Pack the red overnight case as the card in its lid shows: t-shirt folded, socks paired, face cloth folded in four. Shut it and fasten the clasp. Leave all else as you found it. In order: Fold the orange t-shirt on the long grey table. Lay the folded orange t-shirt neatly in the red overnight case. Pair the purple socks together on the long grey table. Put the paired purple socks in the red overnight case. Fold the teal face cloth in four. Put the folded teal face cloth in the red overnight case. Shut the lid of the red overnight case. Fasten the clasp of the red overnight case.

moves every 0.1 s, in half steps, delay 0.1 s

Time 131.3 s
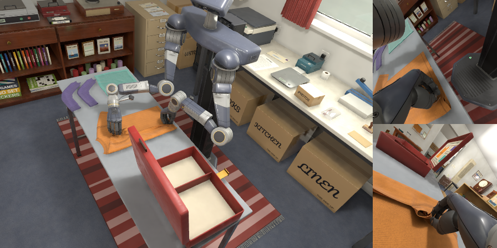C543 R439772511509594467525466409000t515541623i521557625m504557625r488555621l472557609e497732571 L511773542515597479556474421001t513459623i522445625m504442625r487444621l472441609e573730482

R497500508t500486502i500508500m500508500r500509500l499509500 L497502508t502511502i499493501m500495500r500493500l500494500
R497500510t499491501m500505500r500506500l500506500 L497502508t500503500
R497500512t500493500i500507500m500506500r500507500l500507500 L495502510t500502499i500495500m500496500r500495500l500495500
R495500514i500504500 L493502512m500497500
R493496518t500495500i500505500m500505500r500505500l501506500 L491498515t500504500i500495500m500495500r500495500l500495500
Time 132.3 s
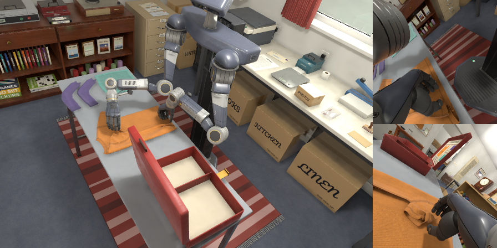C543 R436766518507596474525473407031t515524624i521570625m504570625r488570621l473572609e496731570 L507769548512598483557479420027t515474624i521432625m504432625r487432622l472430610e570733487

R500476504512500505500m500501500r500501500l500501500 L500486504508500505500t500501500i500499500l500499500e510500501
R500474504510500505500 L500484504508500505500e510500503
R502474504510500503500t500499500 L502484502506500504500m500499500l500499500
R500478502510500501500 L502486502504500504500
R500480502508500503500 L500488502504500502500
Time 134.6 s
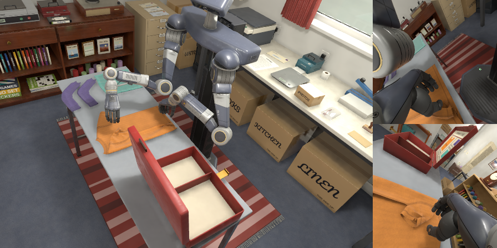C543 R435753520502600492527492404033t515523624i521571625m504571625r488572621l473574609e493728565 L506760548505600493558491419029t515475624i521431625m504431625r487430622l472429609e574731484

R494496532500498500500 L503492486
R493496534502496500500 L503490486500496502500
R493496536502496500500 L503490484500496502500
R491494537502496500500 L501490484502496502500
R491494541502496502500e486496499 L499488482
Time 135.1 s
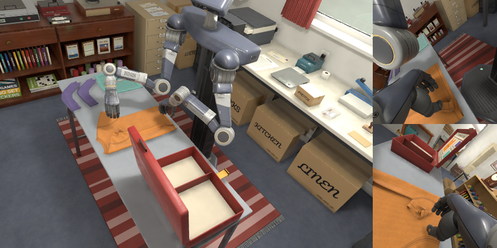C543 R433751529502600493530493405033t515523624i521571625m504571625r488572621l473574609e490728567 L507757544504600494560493421030t515476624i521430625m504431625r487430622l472428609e578729482

R493496546502496502500 L499488480502496500500
R492496548502494500500 L497486480502494500500
R490494551502494500500e472510524 L494486479502494502500
R491494545502496502500e465530564 L493488481
R497498538502498500500e464536584 L493490485500496502500
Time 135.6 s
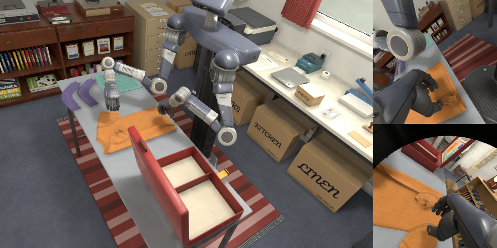C543 R430749541500600495534495406033t515523624i521571625m504571625r488572621l473574609e485732575 L505753538503600496564495423030t515476624i521430625m504431625r487430622l472428609e580728481

R501500534502496498500e468528576 L495492488
R501498540502494500500i500499500r500499500l500499500e468520576 L491492483502496500500m500499500
R502496550504494502500e465516588 L486490477504494502500e498504506
R508498555504494502500e469512590 L480488472504492502500
R514500553504492500500e478508585 L474490472502492502500
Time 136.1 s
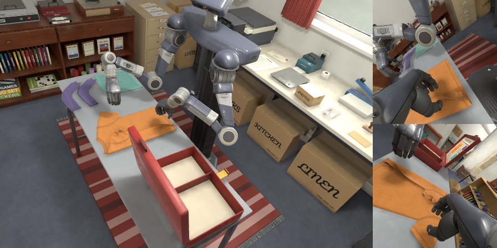C543 R430748553500600498538498408033t515523624i521570625m504571625r488571621l473573609e477738598 L501749532501600499568498427030t515476624i521430625m504430625r487430622l472428609e580729482

R523500548502490500500t500501500m500499500e486504575 L468494472502492502500t500501500i500499500r500499500l500499500
R531502542502492500500e499504564 L462500473502492504500
R539504539502492500500e510504559 L450502472502492504500
R547506540500492498500e520504558 L436504471502492502500
R553510544498492498500r500499500l500499500e530506556 L422506472502492502500m500499500
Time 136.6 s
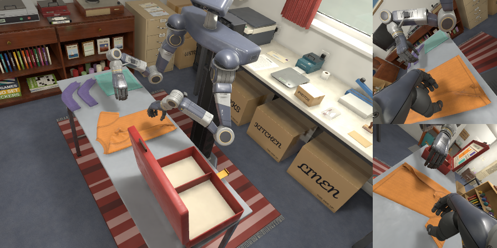C543 R439748565500600499546499411032t515524624i521570625m504570625r488571621l473573609e479740617 L488749524499600501573501432032t515477624i521430625m504430625r487429622l472427609e572729480

R557512546498492498500e538506555 L410506475502492504500
R559512544498492498500e540504553 L403506479502490504500t500501500i500499500r500499500l500499500
R559514544498492498500e544502549 L401508483502490504500
R555516542500492498500t500503500i500499500e545498545 L406508491502492504500
R549518538500492498500t501507499i500497500m500498500e541496539 L416508500502492504500
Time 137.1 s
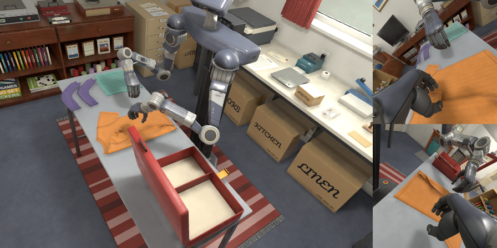C543 R455751577501600497552497415031t515524624i521570625m504570625r488570621l473572609e493742630 L462750519497600503578504438033t515477624i521429625m504429625r487428622l472426609e552724476

R544518531498492498500t500501500i500499500m500499500e540496531 L427510507500492504500
R540518525t500498500e538496523 L437512515
R525514516500498502500e514482557 L451512516500498502500
R512510505500496506500e469448620 L469510514
R516510505500496502500e442408656 L479508510
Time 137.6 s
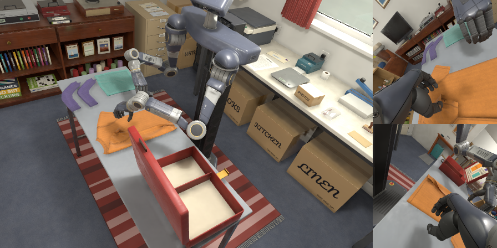C543 R462755582499600496557498418029t515525624i521569625m504569625r488570621l473572609e499737646 L446752522496600503580505441033t515477624i521429625m504429625r487428622l472426609e538720477

R523510510500502494500e446398632 L483508511
R521510508e468428578 L483508509
R518508503e485460539 L483508507
R518508501e490468529 L479508510
R524514502e485456535 L466514522500498500500
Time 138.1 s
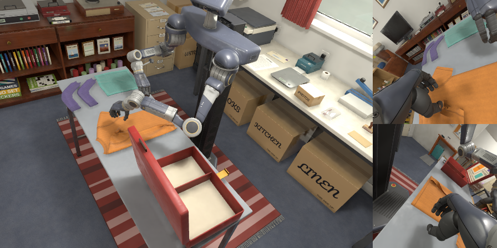C543 R467757583502600497556496417030t515524624i521569625m504569625r488570621l473572609e491719667 L440754525496600503580505441033t515477624i521429625m504429625r487428622l472426609e533719479

R532520502498498498500e483450537 L453520533
R534520503e488456529 L449524536500498502500
R532520498e489466519 L453524537
R529520494e485472515 L457524535
R527518492e481476511 L461522533
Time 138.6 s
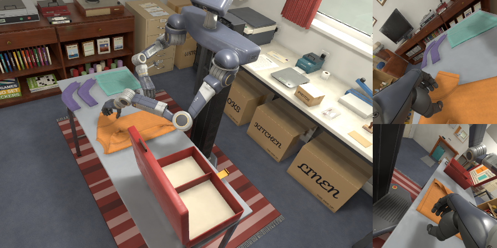C543 R475762583503600496556495418030t515524624i521569625m504569625r488570621l473572609e487708674 L427760534496600503581505442033t515477624i521429625m504429625r487428622l472426609e520715486

R525516492e483482507 L465520534500498500500
R523516494498498500500e488486503 L467520534
R521516494e486490501 L472518532
R519514493e486492499 L476516528
R517512491e482492499 L478516524500498502500
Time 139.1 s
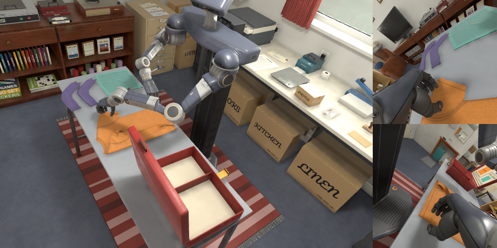C543 R481766581503600496557495418030t515524624i521569625m504569625r488570621l473572609e484705675 L418766543497600503582504442033t515477624i521429625m504429625r487428622l472426609e511713496

R515512491e480490499 L480514525
R515512493e480488499 L484514525
R512512495e482490497 L484512523
R510512495500498500500e480492497 L486512521
R510508495e482494497 L489510517
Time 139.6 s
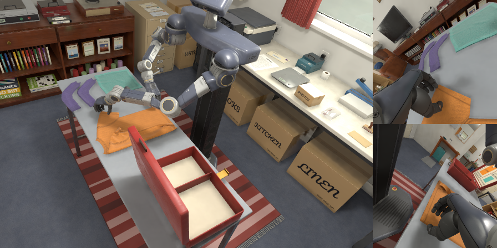C543 R484769579503600496558495419030t515524624i521569625m504569625r488570621l473572609e479703674 L412769550496600503582505443033t515477624i521429625m504429625r487428622l472426609e506710503

Re490494499 L493506510
R504502498 L500502502
hold
hold
hold
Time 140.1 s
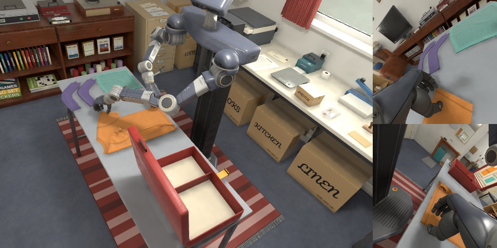C543 R484769579503600496558495419030t515524624i521569625m504569625r488570621l473572609e477702674 L411770551496600503582505443033t515477624i521429625m504429625r487428622l472426609e505710505

hold
R502502498 L502500498
R504502496
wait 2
R502502500
hold
R502504500 L502502498
R504508498e488492499 L504506496
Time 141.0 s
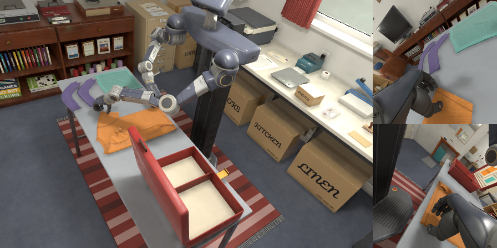C543 R485770579503600496558495419030t515524624i521569625m504569625r488570621l473572609e477703674 L411770551496600503582505443033t515477624i521429625m504429625r487428622l472426609e505710505

R506514496498500500500e482488499 L504512494498500498500
R506518498e484488499 L503516492
R504520500498500498500e484490497 L502518496
R502520500e482492497 L502520498
R502518500e482492495 L502518498
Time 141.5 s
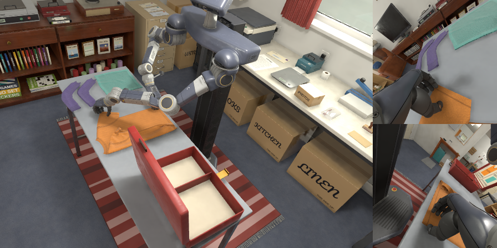C543 R485774578505600494558493419030t515524624i521569625m504569625r488570621l473572609e473701673 L412774549497600502582503443033t515477624i521429625m504429625r487428622l472426609e505711506

R502514498e482490495 L502512500
Re488492497 L502508500
R502510500 Lt501500501m500499500
hold
hold
R502510498t500501500i500499500m500499500r500499500l500499500 L504508498t501498500i500502500m500502500r500502500l500501500
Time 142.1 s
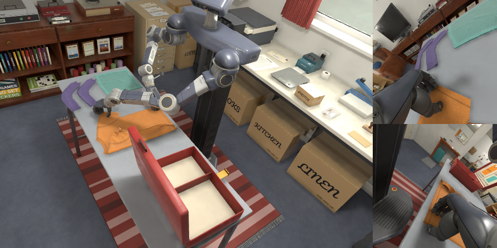C543 R485775578504600495558493419030t515524624i521569625m504569625r488570621l473572609e470699672 L411775549497600502582504443034t515478625i521429625m504428625r487428622l472426609e505711507

Rt500502500r500494500l500494500 L506508496t501493499i500503500r500506500l500506500
R504510496t500508499i500496500m500498500 L508508495t501487497i500507499m500504499
Rt501511498i500495499m500498499 Lt502481496i500509498m500505499r500505500l501505500
R506510494t501517496i500493498m500497499r500498500l500498500 L506508496t502484496i500508498m500505499r500503500l501503500
R506508494t501516496i500493498m500496499r500498500l500498500 L506506496i500506498m500504499r500503500l500503500
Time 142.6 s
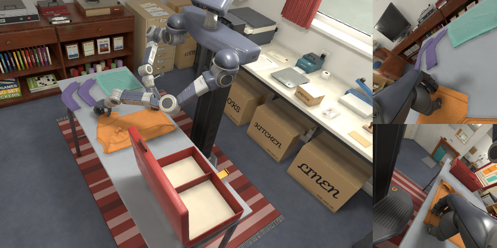C543 R485775578504600495558494419022t515528623i521565625m504567625r488564621l472566610e470700671 L412775549497600502582504443014t516464622i521437624m504433624r487434622l472432610e506712506

R506506494r500498500l500498500 L508504497t500494498i500504499m500504499r500503500l500504500
Rt500506499i500496499m500497500r500497500l500497500 L508504497i500503500r500503500
R504504498i500496499 L508502497i500503500r500503500l500503500
R504504496t500503500m500498500r500497500l500497500 L506502496t500498500m500502500
R504504496t500503499i500497500m500498500 L506504496t500497500i500503500r500502500l500502500
